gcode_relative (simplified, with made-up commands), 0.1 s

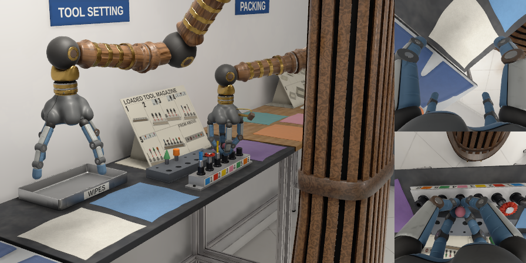R 406 -176 88, 0 0 -100, 73 69 0, 9, tips 0 -14 178, 15 0 178, 0 15 178, -14 0 179. L 438 569 231, 0 0 -100, 0 -100 0, 195, tips 0 110 179, 110 0 179, 0 -110 179, -110 0 179. Base. Camera -584 1523 648, 53 -81 -24, -84 -55 0

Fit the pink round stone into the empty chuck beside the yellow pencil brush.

T1 G91 G1 X0.2 Y-0.6 Z-0.7 A0.0 B0.0 C0.0 S0.0
T1 M100 (thumb) 0.0 -16.7 10.8
T1 M100 (index) 25.7 0.1 18.1
T1 M100 (middle) 0.7 24.0 17.0
T1 M100 (ring) -25.1 0.8 18.1
